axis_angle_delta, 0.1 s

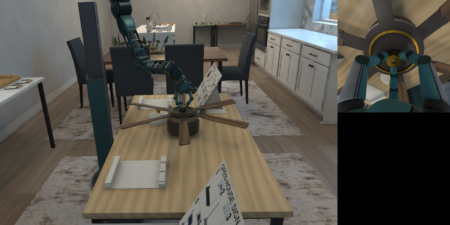R 373 -358 156, 0 0 -100, -99 -12 0, 28, tips 0 -22 152, 19 11 152, -19 11 152. Base. Camera 47 -1825 723, 15 92 -37, 98 -18 -3

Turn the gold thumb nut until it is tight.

position: -0.1 -0.1 0.0; rotation: 0.00 0.00 -1.00 26.0; gripper: 1.3; thumb: 0.0 1.6 -0.8; index: -1.9 -1.1 -1.1; middle: 2.1 -1.2 -1.2
base: 0.0 0.0 0.0
